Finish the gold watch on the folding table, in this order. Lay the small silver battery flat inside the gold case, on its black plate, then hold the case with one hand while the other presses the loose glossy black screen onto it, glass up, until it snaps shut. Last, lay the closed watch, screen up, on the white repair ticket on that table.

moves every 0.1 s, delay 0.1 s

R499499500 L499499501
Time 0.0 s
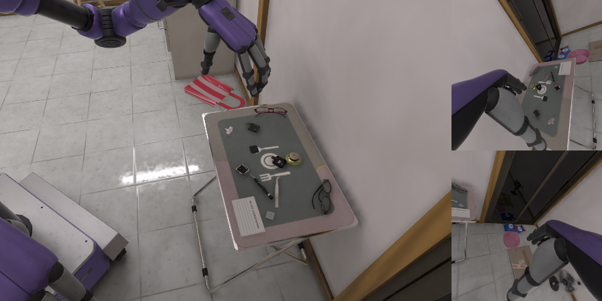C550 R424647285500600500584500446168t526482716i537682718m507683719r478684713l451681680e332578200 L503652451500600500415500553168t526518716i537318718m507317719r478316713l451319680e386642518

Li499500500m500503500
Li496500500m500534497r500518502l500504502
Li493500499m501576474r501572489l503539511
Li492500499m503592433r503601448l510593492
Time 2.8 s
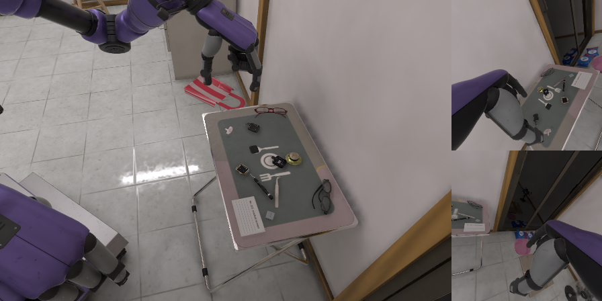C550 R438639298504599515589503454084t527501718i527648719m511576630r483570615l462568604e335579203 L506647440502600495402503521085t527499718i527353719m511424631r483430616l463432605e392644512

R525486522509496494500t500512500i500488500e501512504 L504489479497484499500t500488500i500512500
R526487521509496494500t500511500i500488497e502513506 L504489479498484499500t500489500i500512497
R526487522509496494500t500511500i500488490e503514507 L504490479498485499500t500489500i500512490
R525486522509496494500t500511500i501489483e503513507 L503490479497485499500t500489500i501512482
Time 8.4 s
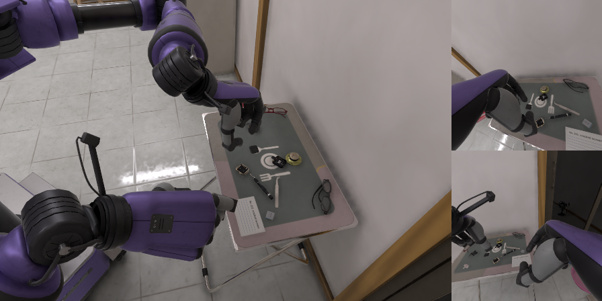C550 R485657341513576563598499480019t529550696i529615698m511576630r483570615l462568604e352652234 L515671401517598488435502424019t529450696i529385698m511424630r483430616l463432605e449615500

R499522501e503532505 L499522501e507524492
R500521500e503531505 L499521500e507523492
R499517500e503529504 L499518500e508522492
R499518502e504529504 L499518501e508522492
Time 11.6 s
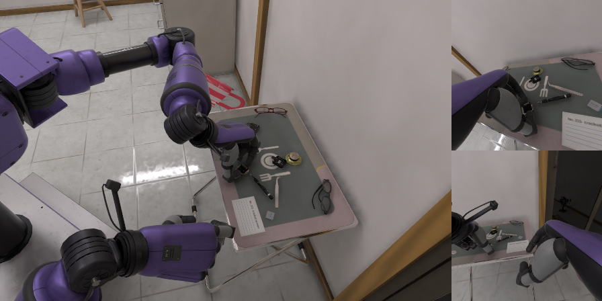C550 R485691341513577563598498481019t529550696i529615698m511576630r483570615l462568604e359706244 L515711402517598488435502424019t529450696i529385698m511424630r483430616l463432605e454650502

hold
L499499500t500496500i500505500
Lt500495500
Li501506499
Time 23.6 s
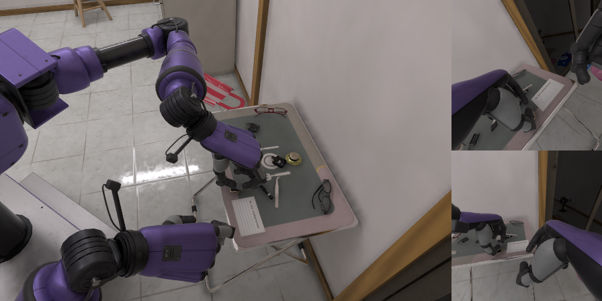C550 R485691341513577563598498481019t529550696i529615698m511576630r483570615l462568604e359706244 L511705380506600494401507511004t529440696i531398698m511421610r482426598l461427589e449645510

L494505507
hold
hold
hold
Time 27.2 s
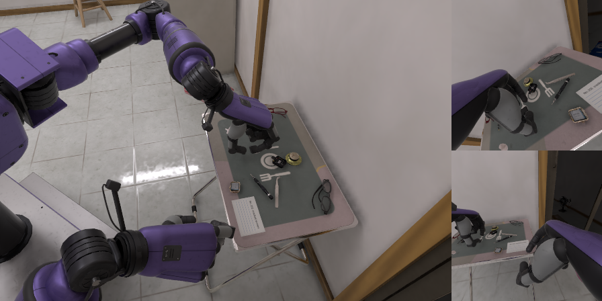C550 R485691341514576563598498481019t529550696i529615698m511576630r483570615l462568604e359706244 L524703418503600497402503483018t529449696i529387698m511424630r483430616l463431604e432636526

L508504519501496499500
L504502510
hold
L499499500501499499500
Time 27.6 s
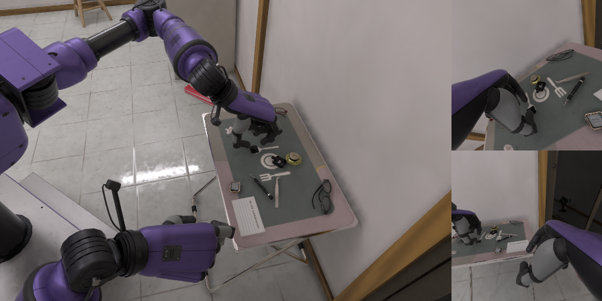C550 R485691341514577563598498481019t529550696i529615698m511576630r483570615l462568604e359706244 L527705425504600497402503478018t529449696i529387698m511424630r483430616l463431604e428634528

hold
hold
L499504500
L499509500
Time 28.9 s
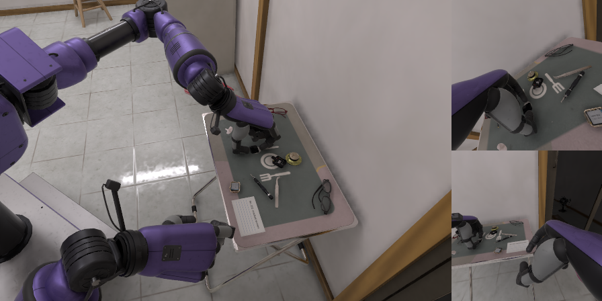C550 R485691341514577563598498481019t529550696i529615698m511576630r483570615l462568604e359706244 L527712425504600498403504477018t529449696i529387698m511424630r483430616l463431604e428635528

Lt500491500i500505500
hold
Li501505500
Lt500499500i501506500
hold
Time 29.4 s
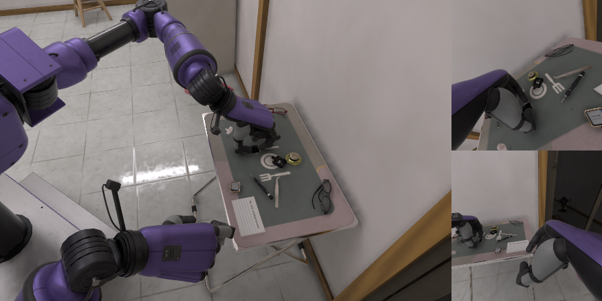C550 R485691341514577563598498481019t529550696i529615698m511576630r483570615l462568604e359706244 L527712425505600498403504477008t529441696i530389698m511424629r483430616l463431604e428635528

L499500500t500505500i500501500
Lt500501499i500502499m500499499r500500499l500500499
Lt500497499i500505498m500500495r500500495l501500496
Lm500501494l501499495
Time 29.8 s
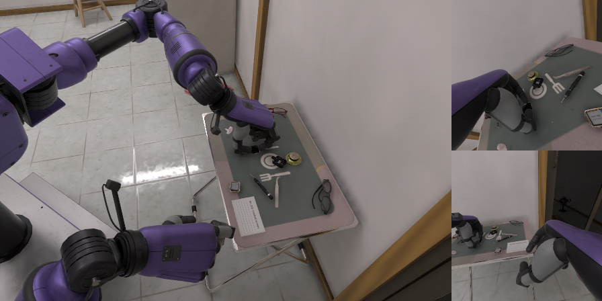C550 R485691341514577563598498481019t529550696i529615698m511576630r483570615l462568604e359706244 L527712425505600498403504477010t529444696i530392698m511424629r483430615l463431604e428635528

Lm500500494r500500495l502499496
L499500501i501505499m500500494r500499495l501499496
Lm500500495r500499495l501499496
Lm500500495r500499495l500499496
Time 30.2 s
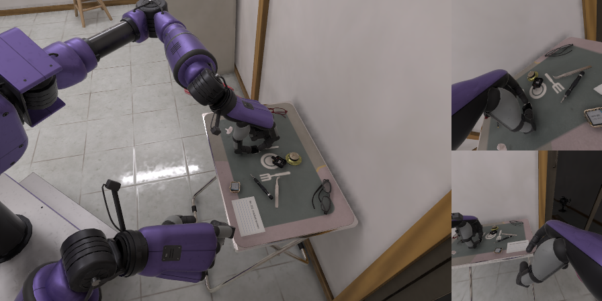C550 R485691341514577563598498481019t529550696i529615698m511576630r483570615l462568604e359706244 L527712425504600498403504477008t529443696i530393698m511424621r483430609l463430598e428635528

L499501500t501496498m500500495r499499495l500499496
Lm500500495r499499495l500499496
Lm500499496r499499495l500499496
hold
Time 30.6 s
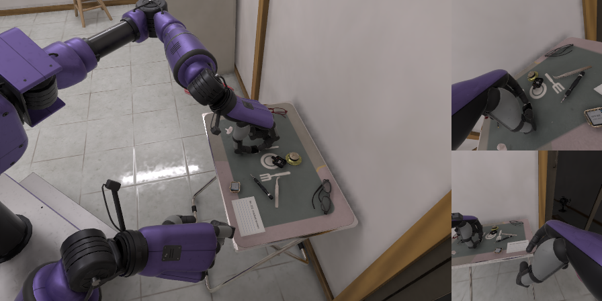C550 R485691341514577563598498481019t529550696i529615698m511576630r483570615l462568604e359706244 L527712425504600498403504477008t529443696i530394698m511424614r483429602l462428592e428635528

Lm500498498r500498498l500499498
Lm500498498r500497499
L499498500
L499495500r499497499
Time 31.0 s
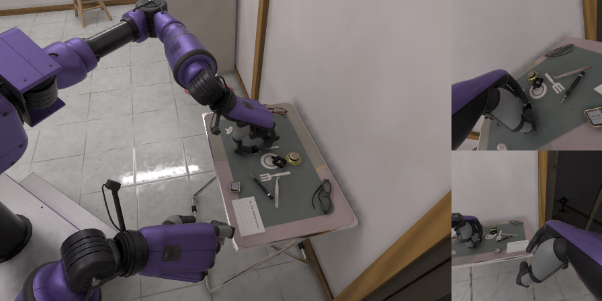C550 R485691341514577563598498481019t529550696i529615698m511576630r483570615l462568604e359706244 L527712425505600498403504477009t530443695i530394698m511422611r483427599l462427589e428635528

L498490499
L497482496500501500500
L494479487501503500500
L489483475501506500500
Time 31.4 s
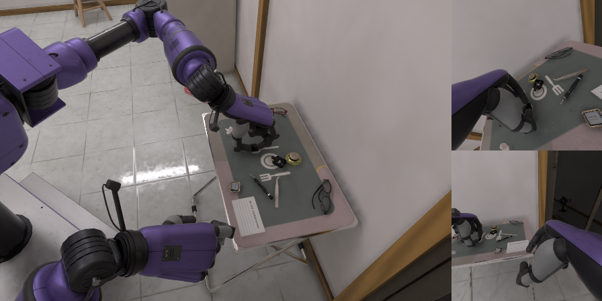C550 R485691341514577563598498481019t529550696i529615698m511576630r483570615l462568604e359706244 L526707424505600498402504478010t530443695i530394698m511421610r482425598l461427589e428635528

L484490466500507500500
L482495463500508500500
L482498462500508500500
L482500462500508501500
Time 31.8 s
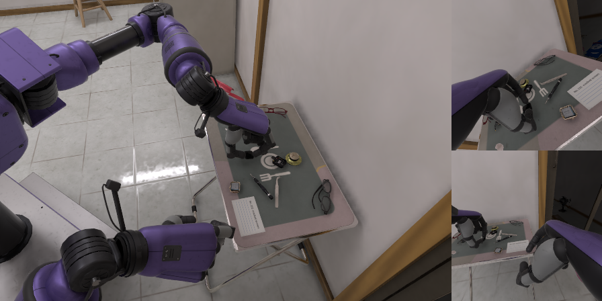C550 R485691341514577563598498481019t529550696i529615698m511576630r483570615l462568604e359706244 L520703409505600498401505489010t530443695i530394698m511421610r482424598l461427589e434638523

L483500462499508501500
L483500462499508501500
L483502465499507501500e523513475
L485505470499507500500
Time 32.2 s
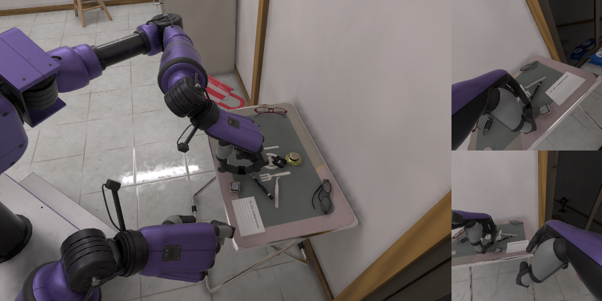C550 R485691341514577563598498481019t529550696i529615698m511576630r483570615l462568604e359706244 L514704395504600498400504499010t530443695i530394698m511421610r482424598l461427589e443644515

L489507476499506500500
L491509483499505501500
L495508490
hold
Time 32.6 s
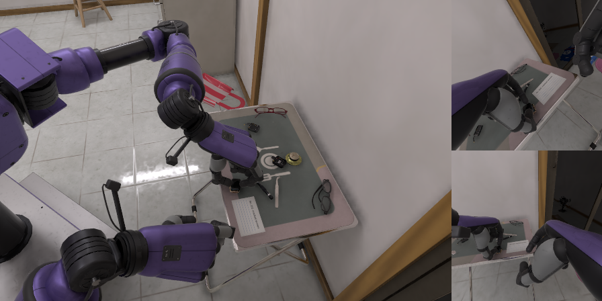C550 R485691341514577563598498481019t529550696i529615698m511576630r483570615l462568604e359706244 L508708383504600498400504508010t530443695i530394698m511421610r482424598l461427589e448647509

L499499500
hold
hold
L499500501499500499500
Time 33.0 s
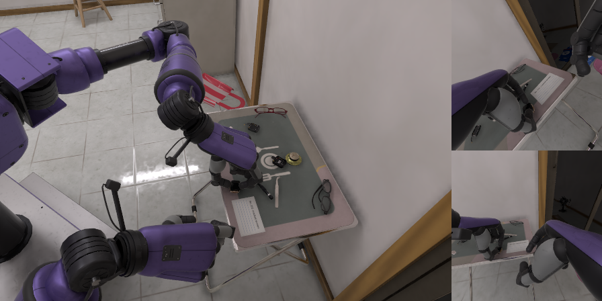C550 R485691341514577563598498481019t529550696i529615698m511576630r483570615l462568604e359706244 L508708382503600497400504508010t530443695i530394698m511421610r482424598l461427589e449647509

L498501501499500498500
L498501501
L499501501500499499500
hold
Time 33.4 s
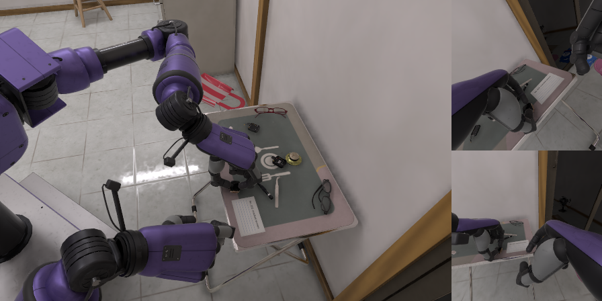C550 R485691341514577563598498481019t529550696i529615698m511576630r483570615l462568604e359706244 L508709383505600496400506508010t530443695i530394698m511421610r482424598l461427589e448647510

L499500500
hold
Lt499497499i500504498
Lt500499500i500501500
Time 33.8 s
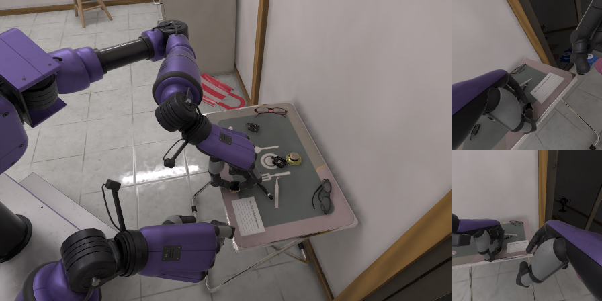C550 R485691341514577563598498481019t529550696i529615698m511576630r483570615l462568604e359706244 L508709383506600496400506507010t530443695i530394698m511421610r482424598l461427589e448647510

Lt500501500i500499500l500500501
Lt500502500i500498500l500500501
Lt500504500i500496500l501500500
Lt500504500i499494500m500502508r500500505l501501503
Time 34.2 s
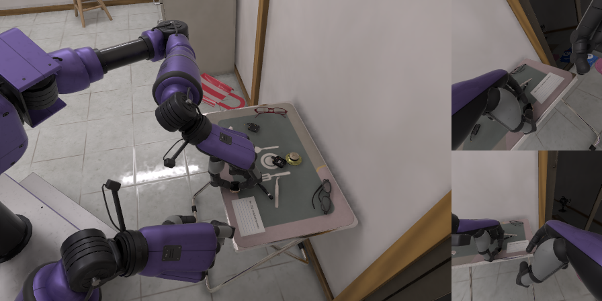C550 R485691341514577563598498481019t529550696i529615698m511576630r483570615l462568604e359706244 L508709383506600496400506507011t529444696i530393698m511421610r482424598l461427589e448647510

Lt500503500m500503512r500504510l502505506
Lm500503513r500502506l502504510
Lm500500510r500503509l501500506
Li500500499m500500504r500502508l501500505
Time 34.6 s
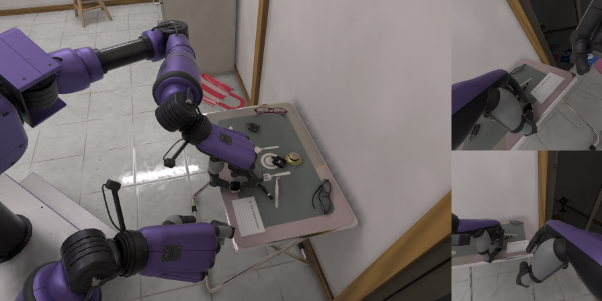C550 R485691341514577563598498481019t529550696i529615698m511576630r483570615l462568604e359706244 L508709383506600496400506507016t529449696i529387699m511425624r482427607l462432598e448648510

Lm500499504r500503506l501500503
Lm500499503r500500503l501501504
Li500501500m500499503r500500502
hold
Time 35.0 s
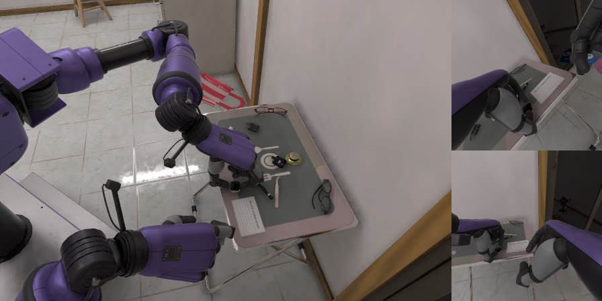C550 R485691341514577563598498481019t529550696i529615698m511576630r483570615l462568604e359706244 L508709383506600496400506507017t529449696i529386698m511424629r482430615l463432603e448647510

hold
R503500506e502493494 L499488503500501500500
R507501511500499500500e506485488 L499478506501503501500
R509501516e509480489 L500476510502508503500
R512503518500499500500e510480492 L501483514504513505500
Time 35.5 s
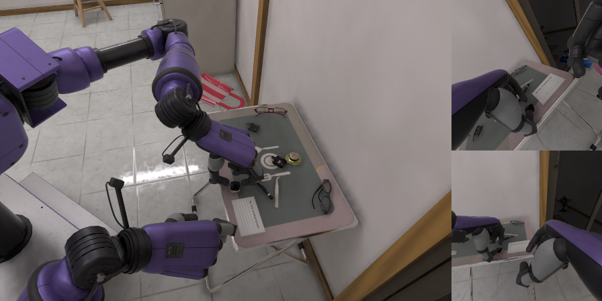C550 R487691344513577563598498482019t529550696i529615698m511576630r483570615l462568604e361703242 L508705384505600497401505509017t529449696i529387698m511424629r482430616l463432604e447646511

R513503520500498499500e510480495 L501487517504515506500
R513502520e510480497 L500486518504515506500
R512501520501499499500e510480498 L500485519504515505500
R512503520e510480500 L500486519504514505500
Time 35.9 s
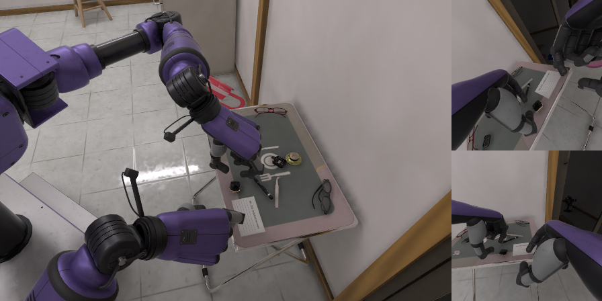C550 R492693352511577563599499485019t529550696i529615698m511576630r483570615l462568604e367692240 L507699390497600504405496530017t529449696i529387698m511424629r482430616l463432604e442641516

R513503519500500499500e510480501 L500487518503514505500
R513502520500500499500e510479503 L500486519503514505500
R513501521501499499500e510479505 L499486519504515505500
R513502520e510479507 L499487518505515506500
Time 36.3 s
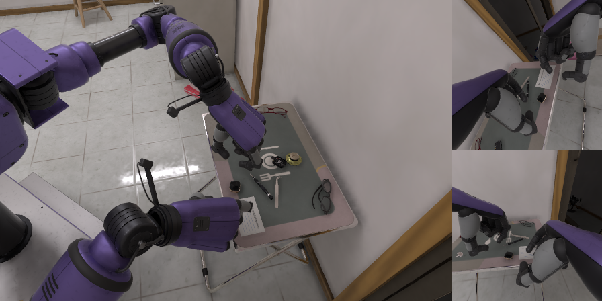C550 R497695360509577563599499487019t529550696i529615698m511576630r483570615l462568604e372681241 L507694398491599510413487548017t529449696i529387698m511424629r482430616l463432604e438638520

R513503519500500498500e510480508 L499488518505514506500
R512502521500500498500e510480511 L500487518505514506500
R512503520500500499500e509481513 L499487518505514506500
R512503520500500499500e509481515 L499487518505514506500
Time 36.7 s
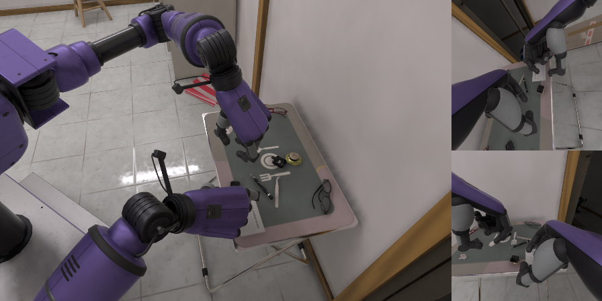C550 R503697370507577564600499491019t529550696i529615698m511576630r483570615l462568604e377670245 L506688407486597521431475568017t529449696i529387698m511424629r482430616l463432604e438637520

R510506520e508484515 L499488518505515505500
R507508520e506486514 L499488517505515505500
R504509518501501498500e505488512 L499489516506513505500
R502509515e504490509 L499490514505511505500
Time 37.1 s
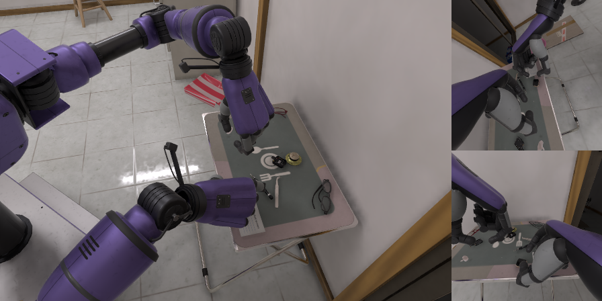C550 R507700378505577564600500492019t529550696i529615698m511576630r483570615l462568604e381660251 L506683414485594529448467579017t529449696i529387698m511424629r482430616l463432604e440637518

R501508511500501499500e503493508 L499493510504508504500
R500507508e503497508 L499495508504506503500
R500502504e501500505
L499498501
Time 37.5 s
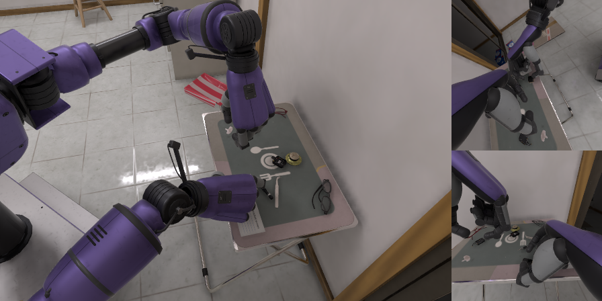C550 R509704385506577564600498492019t529550696i529615698m511576630r483570615l462568604e382655254 L505679421484591537464460584017t529449696i529387698m511424629r482430616l463432604e443638515

hold
hold
L499499501500500500500t507497501i499495502m500500502
Lt544475502i496460511m499500525r500501509l500500503
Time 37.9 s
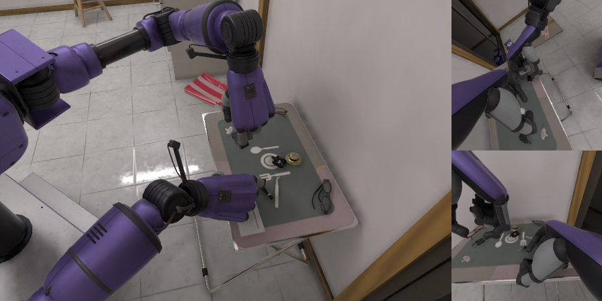C550 R509704385507577564600498492019t529550696i529615698m511576630r483570615l462568604e383654254 L505679421484591538465458584017t529449696i529387698m511424629r482430616l463432604e444638515

Lt574444487i504410503m495449580r497484560l500502524
Lt572417461i508387476m495357575r489410593l486463570
Lt532408441i518415463m498325519r487333549l470387563
Lt494426444i514467479m502378471r492352494l463365516
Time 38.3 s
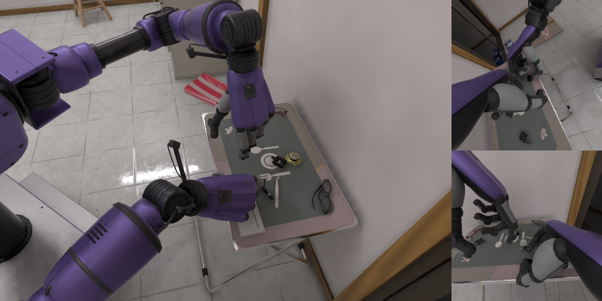C550 R509704385507577564600498492019t529550696i529615698m511576630r483570615l462568604e383654254 L505679421483591538465459584026t595408692i529314707m507397697r481425662l463434623e444638515

L500498500t479460471i510486487m502455472l482403472
Lt484487493i504496496m501494494l497465476
Lt497508513i503510509m500541525r501514510l502494494
Lt490521524i503533528m501639522r505587531l505540525
